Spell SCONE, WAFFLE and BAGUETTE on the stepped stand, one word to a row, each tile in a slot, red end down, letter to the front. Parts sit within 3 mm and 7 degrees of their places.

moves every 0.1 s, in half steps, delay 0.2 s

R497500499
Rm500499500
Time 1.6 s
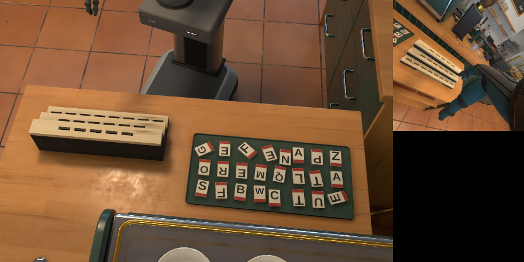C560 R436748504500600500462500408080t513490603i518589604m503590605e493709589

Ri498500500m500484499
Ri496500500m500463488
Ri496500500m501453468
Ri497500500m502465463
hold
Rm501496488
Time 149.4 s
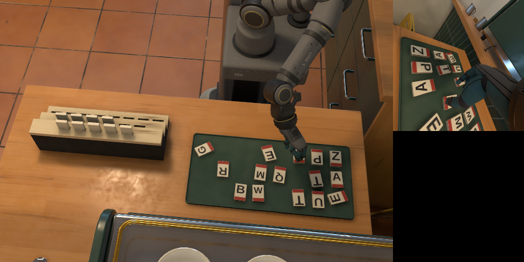C560 R579812411495600497558500419024t512513605i512565606m505536562e599735494

R599516465474426519500e516530490
R593520468472426515500
R583522468470428511500
R569526472474434507500
R553530477478446505500
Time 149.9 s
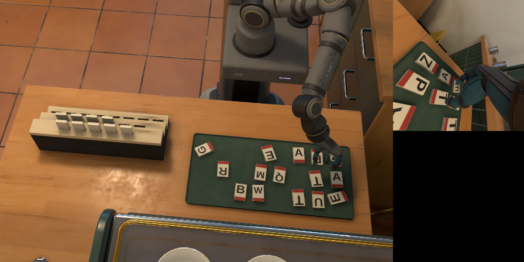C560 R601816403488595472593501462024t512513605i512565606m505536562e604741492

R534530485486462500500
R518528492492478500500
R506518496
R502510498
hold
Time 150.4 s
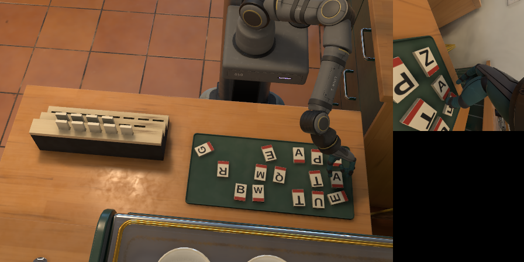C560 R611822398497591458600500494024t512513605i512565606m505536562e603747486

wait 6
R496498500
hold
hold
hold
R498504504t500499500i500502500
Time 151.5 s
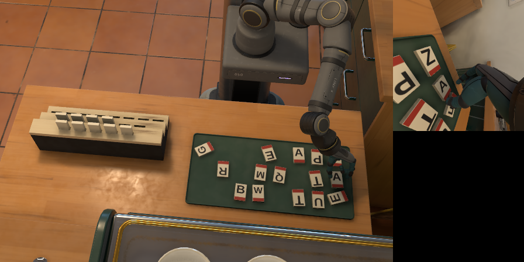C560 R611823398497591458600500495024t512513605i512565606m505536562e603748486

R498510510t500498500e506506506
R498518516e508508506
R498524518e508508506
R500526516500498500500e506506504
R498526512e506512500
R498522506
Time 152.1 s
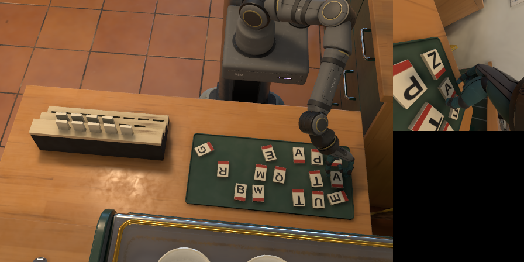C560 R611826401497591458600500495027t512512605i512566606m505536562e605749487

R498516502
hold
hold
hold
Rt500506500i500495500
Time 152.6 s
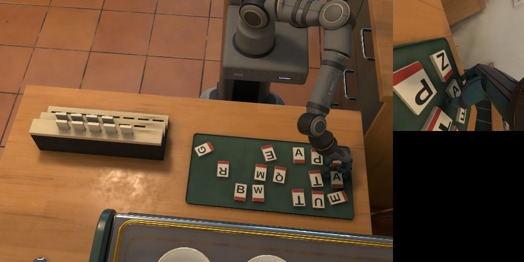C560 R611830402498591458600500496027t512512605i512566606m505536562e605751487

hold
Rt500506500i500494500
Rt501506500i501494500
Rt501507499i501492499
Rt502517496i503482496m500500498
Rt503525492i504474491m500500497
Rt501518495i502480494
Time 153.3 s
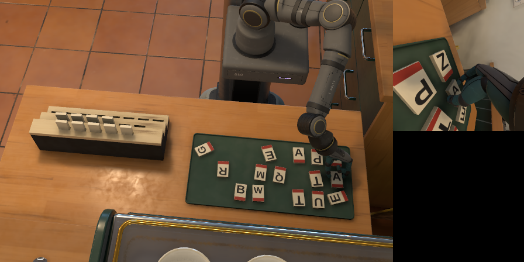C560 R611830402498591458600500496018t512518605i513562606m505536562e605751487

Rt501510497i501488497m500500497
Rt501514496i501485496
R498496500t501509498i501490498m500500497
R498488500t501508498i501492498
R492472504502504498500t501509498i501491498m500500497
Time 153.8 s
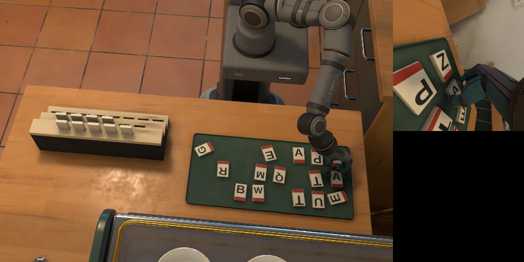C560 R611830402498591458600500496017t513519604i513560605m505536558e605751487

R482454512506512498500
R465442523512524498500t501511498i501489498m500500498
R443438533520540495500t501512497i501488497m500501498
R421442538526554491500e487446536
R405446542530562487500t501515497i502486497e483450532
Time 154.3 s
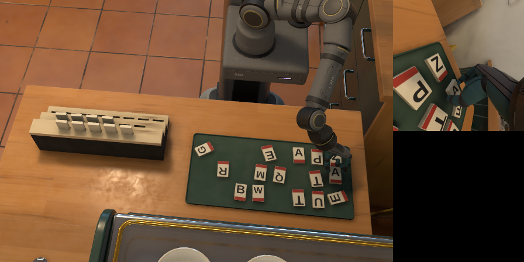C560 R609823404496592461599500489017t513518604i513560605m505536555e605746490

R393454543532566483500t501518496i502483496e479454525
R385458543532570481500t502521494i503480494e472456515
R377462543529570477500t502522494i503478493e468458507
R373466541525570475500t502523493i503477492e466464501
R371470539521568473500e462468493
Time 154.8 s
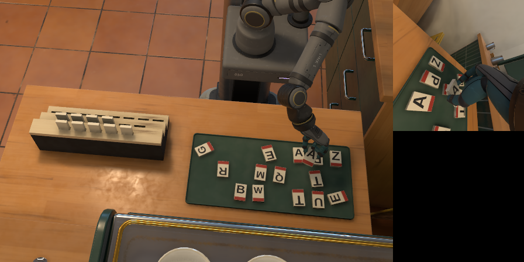C560 R589812413493598484584497446017t513519604i513560605m505537553e600734496

R369472539519566471500t502522493i503478493e460472485
R367474537515566470500t502521494i504480494e455474479
R365476538513566468500t501518495i503483495e449476473
R363478538509568468500t501515496i502485496m500501499e443478469
R361478538505566468500t500509498i500491498e439480468
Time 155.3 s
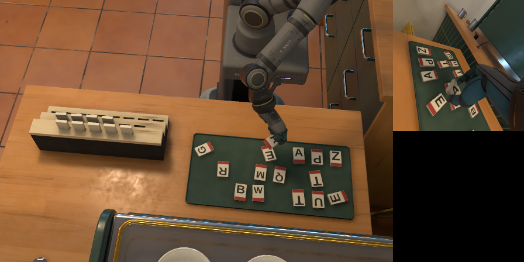C560 R561806423510599500545495411017t513519604i513560605m505537553e592727494

R361480538501566468500t501508498i501492498e433484468
R361482536497566466500e427486468
R363484534493568466500t501510498i501490498e423488470
R363484534491568468500t501512498i501488498e421492472
R363486534487568470500t501514497i501487497e421494476
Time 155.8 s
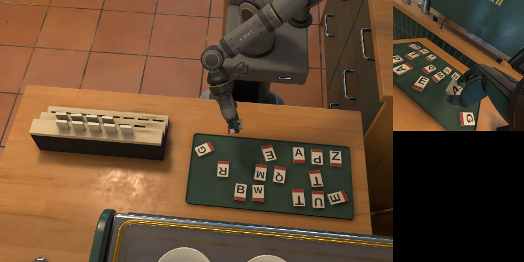C560 R535801430532595494500494400018t513518604i513560605m505538552e578723487

R363488534483566472500t501515496i502485496e419500478
R363490532479568473500t501514497e421504480
R365490530477568475500t501516496i502484496e426508482
R369494527475570477500t501519495i502482495e432512484
R371496523471570481500t502521494i503480494e438516484
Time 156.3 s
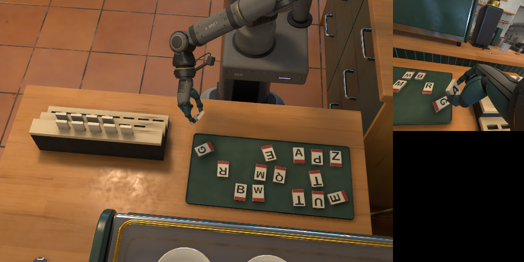C560 R505798436544583465449491414018t513519604i513560605m505538552e560722481

R375500521470570483500t502523493i503478493e444520483
R376504517468570487500t502525492i503476492e452524481
R380508513466572491500e459528477
R384514507466572495500t503524492e467536471
R400522503468566497500t503523493i504478493
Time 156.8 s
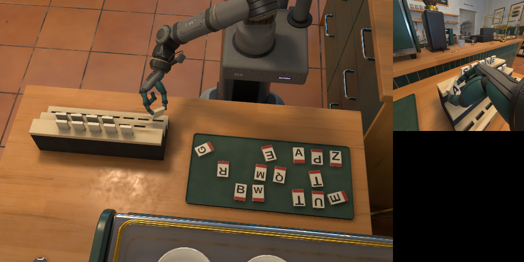C560 R473796441526563427410489459017t512519604i513560605m505538552e546725478

R420530496474556501500t502521494i503479494
R444534493482540500500t501520494i503480494
R468534493490522502500t502519495i503481495
R484528494t501518495i503482495
Rt501512497i502488497
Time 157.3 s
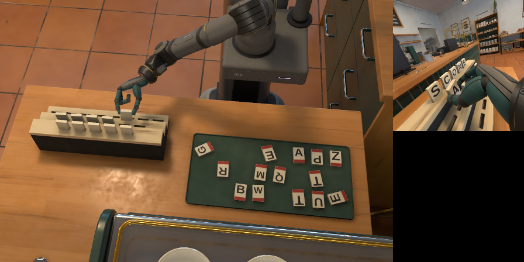C560 R452799441492545411401488503017t513519604i512560605m505538552e539734471

R500506498500502500500t500507499i501492499
hold
Rt500509498i501491498
Rt501510498
Rt501509498
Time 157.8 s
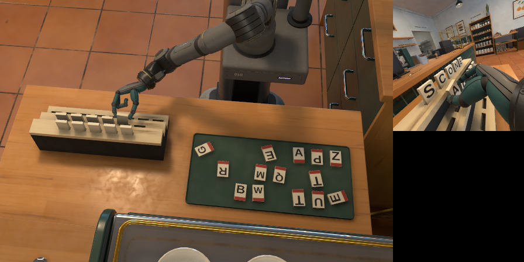C560 R449804441485542410401488510018t512518604i513560605m505538552e538737469

Rt501510498
Rt501511498i501490498
Rt501512498i501489498
hold
hold
Rt501511498
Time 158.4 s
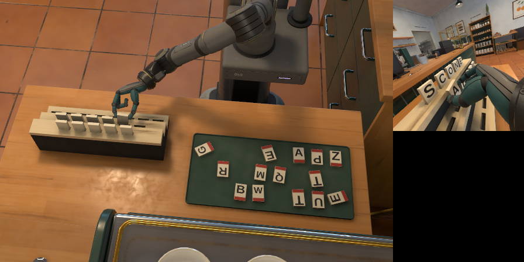C560 R449804441485542411401488510018t512519604i512560605m505538552e538737469

hold
Rt501509498i502490498
hold
Ri502491498
hold
R500500500i501490498
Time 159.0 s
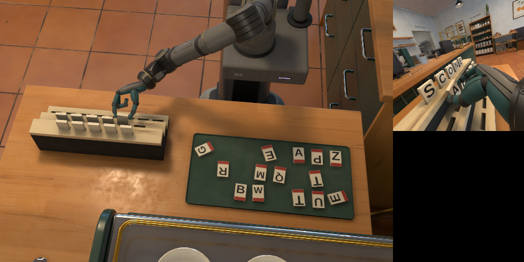C560 R449804441485542411401488510018t512519604i513560605m505538552e538737469

Rt502511498i501489498
hold
R502502500
R502504500500502498500t501511498
R502506500
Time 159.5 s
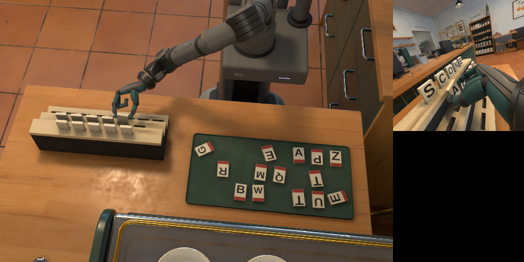C560 R449804441485542411401488510018t513518604i513560605m505538552e538737469

R502506498
R502506500
R502506500t501510498i501490498
R502508500
R504508498
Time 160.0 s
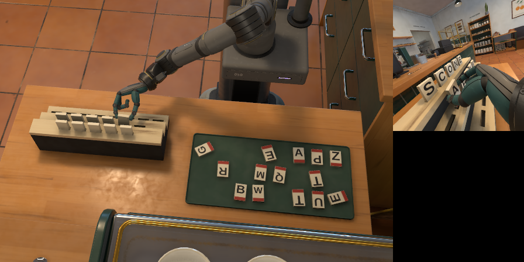C560 R450805441485542411401488511018t513519605i513560605m505538552e538737469

R502508498500500498500
R500508500500500494500
R496510500498500490500
R494510500498500486500e490500502
R494510500498500484500e490500502
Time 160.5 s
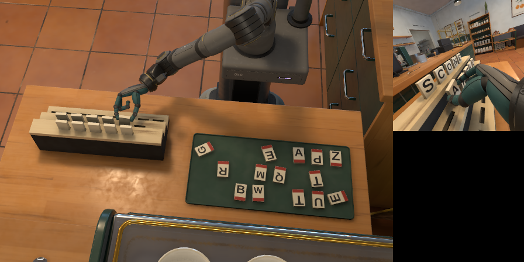C560 R450807441486542411401490511018t513519604i513560605m505538552e538738469

R494510500500500486500
R496508500500500490500
R498506500500500494500
hold
hold
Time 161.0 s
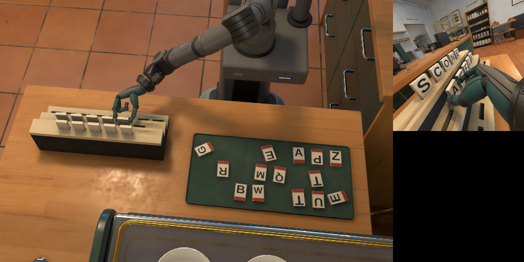C560 R449809441490543410401500511018t513519604i513560605m505538552e535738469

hold
Rt500505499i500495499
Rt500501500i500499500
Rt500499500i500501500
Rt500498500i500501500
Rt500498500i500502500
Rt500497500i500502500
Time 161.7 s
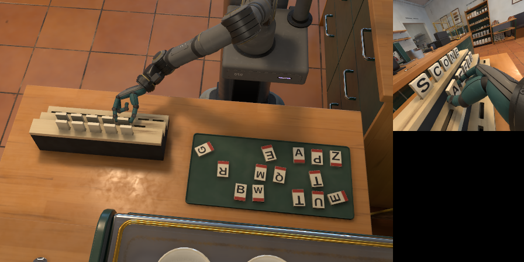C560 R449809441490543410401501511020t512517605i513562606m505538552e535738469

Ri500503500
Ri500502500m500499502
Ri500501500m500499504
Rm500499504
hold
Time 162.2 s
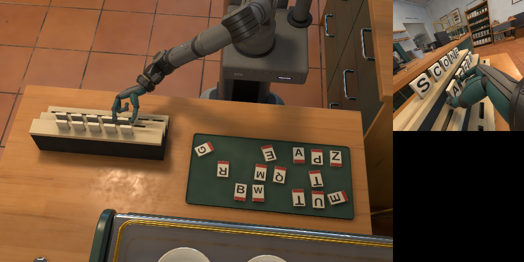C560 R449809441490543410401501511024t512514605i513565606m505538553e535738469

hold
R500498504
R500496512
R509488522502498500500
R521478529508494500500m500500502
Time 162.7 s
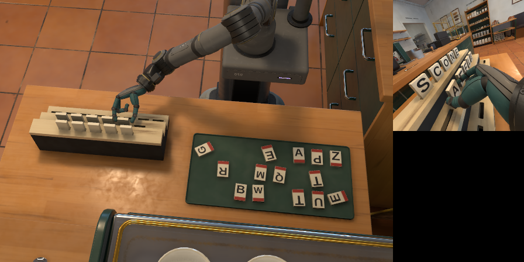C560 R449809441490543410401501511024t512514605i513565606m505537557e535738469

R537466527516482500500m500500504
R556460511526464499500m500500504
R572460490534448501500m500500503e537448537
R583464470540438505500m500500502e545456533
R589470456540430509500e545466525
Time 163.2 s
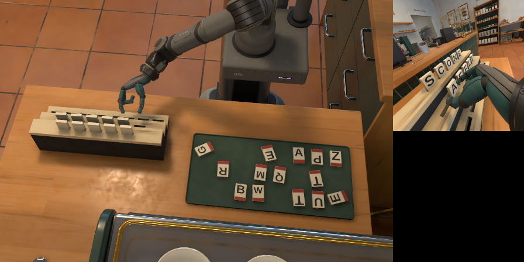C560 R456804446502552415400500498024t512514605i513565606m505537560e538731474

R593476448540428513500e543474519
R593482442536426515500m500500501e540484511
R594486438535424519500e540492505
R594492436531424521500e538498499
R594494436527424525500e538502495
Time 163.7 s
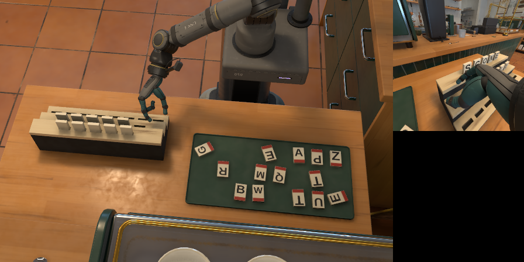C560 R475799438532574440412500453024t512514605i513565606m505537562e548723480

R594498434523424527500
R594502434519424530500
R594504434515424532500
R594506436511424532500
R592508438507422532500
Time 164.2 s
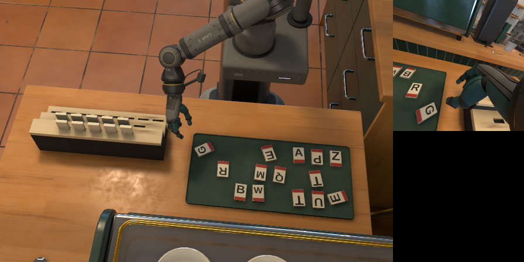C560 R498799423538591482457500410024t512514605i513565606m505537562e556724479

R588512438503422532500
R586514440499422532500e528522481
R587516442495422532500
R585520444493422530500
R581522446489422528500
